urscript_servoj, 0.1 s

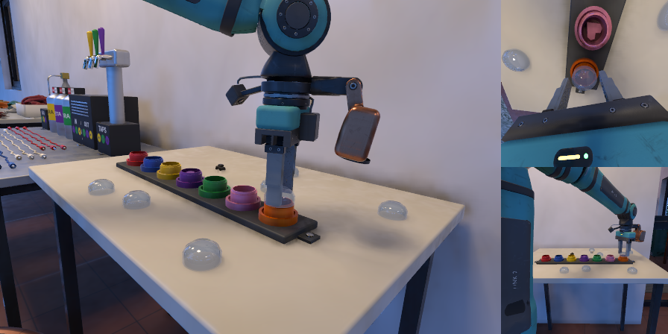R joints 57 2 107 0 72 23, 386 -503 56, 0 0 -100, 99 17 0, 53. Camera 0 -680 191, 84 50 -23, 52 -86 4
servoj([0.9962, 0.0298, 1.8637, 0.0001, 1.2491, 0.4021])
rq_move(132)

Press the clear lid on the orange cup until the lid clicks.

servoj([0.9956, 0.0230, 1.8434, 0.0000, 1.2761, 0.4027])
